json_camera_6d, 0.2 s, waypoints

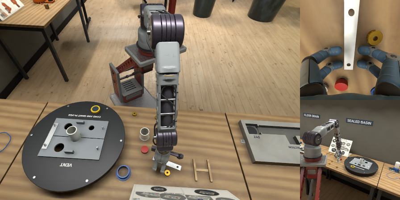R 55 307 845, -3 66 75, -29 72 -63, 32, tips 18 -24 130, 18 24 130, -18 23 130, -18 -24 130. Base. Camera 836, 3 -66 -75
{"arm": {"position": [0.055, 0.307, 0.845], "rotation": [0.956, 0.236, -0.171, -0.291, 0.717, -0.634], "gripper": 0.032, "thumb": [0.018, -0.024, 0.130], "index": [0.018, 0.024, 0.130], "middle": [-0.018, 0.023, 0.130], "ring": [-0.018, -0.024, 0.130]}, "base": [0.000, 0.000, 0.000]}

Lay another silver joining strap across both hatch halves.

{"arm": {"position": [0.058, 0.308, 0.846], "rotation": [0.937, 0.280, -0.210, -0.348, 0.701, -0.623], "gripper": 0.032, "thumb": [0.018, -0.024, 0.131], "index": [0.018, 0.025, 0.131], "middle": [-0.018, 0.024, 0.131], "ring": [-0.018, -0.024, 0.131]}, "base": [0.000, 0.000, -0.001]}
